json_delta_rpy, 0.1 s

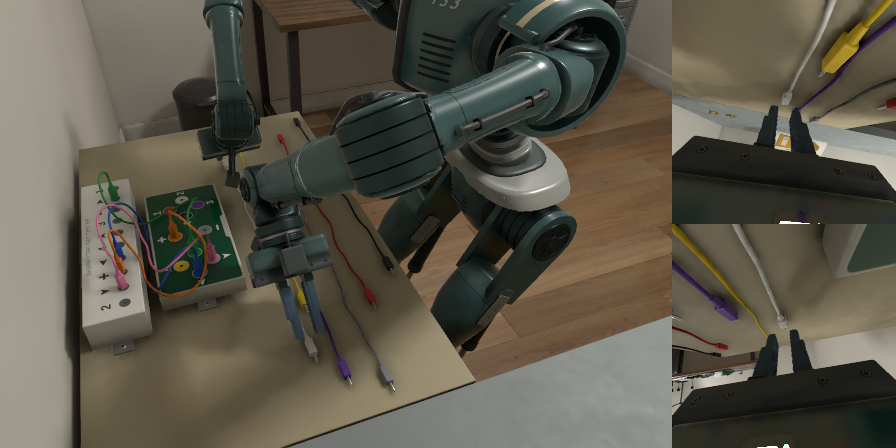R 418 -232 38, 1 -70 -71, 100 3 -1, 18. L 405 258 38, -3 71 -70, -100 -3 1, 18. Base. Camera 540 736 634, -27 -72 -64, -94 35 -1

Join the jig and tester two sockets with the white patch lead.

{"right": {"position": {"x": 0.2, "y": 0.3, "z": -6.0}}, "left": {"position": {"x": -0.3, "y": -0.3, "z": -6.0}}}
